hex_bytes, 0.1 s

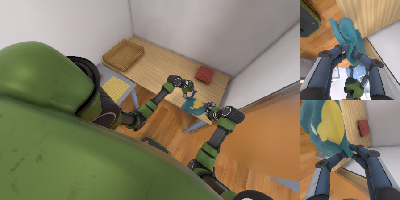R 430 693 303, 20 63 75, 52 -72 47, 0, tips 0 -12 143, 12 6 146, -12 3 146. L 314 693 374, 44 86 -26, 85 -31 42, 1, tips 0 11 144, 12 -8 146, -12 -8 146. Base. Camera 953, 0 89 45, 100 0 0

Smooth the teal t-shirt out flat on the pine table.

7FE79F7BB7F9812811FFF8008008008008008008008008007C379681880C7BE816FFF800800800800800800800800800800800800
